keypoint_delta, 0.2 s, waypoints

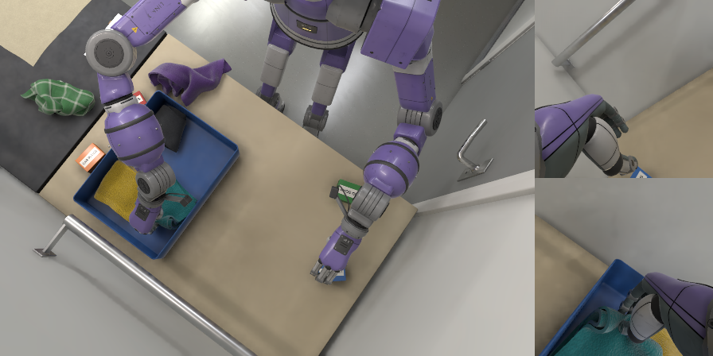R -299 1248 71, 4 100 5, -59 6 -81, 3, tips 10 41 122, 22 58 125, 4 61 126, -12 54 122. L 135 1178 -43, -20 91 -35, 46 40 79, 39, tips 15 -20 125, 21 -74 125, 4 -74 125, -12 -75 122. Base. Camera 1302, 0 99 15, 100 0 0

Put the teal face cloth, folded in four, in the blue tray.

R498513496488501485493499492t508525488i499483493m500489496r500499500 L500499500501502504497499496t500501500i500500500m500500500r500500500
